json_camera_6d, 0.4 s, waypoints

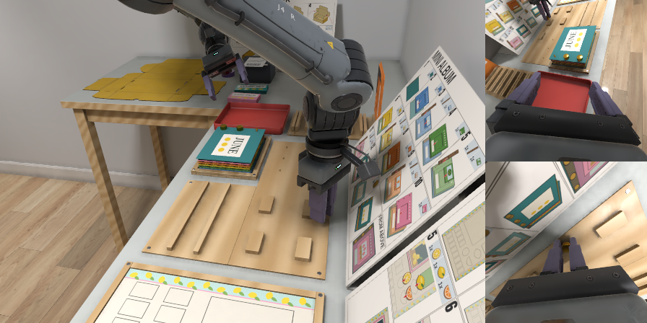R 147 92 682, 6 85 52, -69 41 -60, 17. L -41 -211 1045, 26 88 -41, -89 38 25, 94. Base. Camera 463, -5 -86 -52
{"right": {"position": [0.147, 0.092, 0.682], "rotation": [0.718, 0.326, -0.615, -0.693, 0.406, -0.595], "gripper": 0.017}, "left": {"position": [-0.041, -0.211, 1.045], "rotation": [-0.372, -0.298, -0.879, -0.892, 0.378, 0.249], "gripper": 0.094}, "base": [0.000, 0.000, 0.000]}

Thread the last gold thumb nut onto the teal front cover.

{"right": {"position": [0.133, 0.047, 0.699], "rotation": [0.935, 0.135, -0.327, -0.350, 0.495, -0.795], "gripper": 0.010}, "left": {"position": [-0.040, -0.211, 1.045], "rotation": [-0.371, -0.298, -0.879, -0.892, 0.378, 0.249], "gripper": 0.094}, "base": [0.000, 0.000, 0.000]}
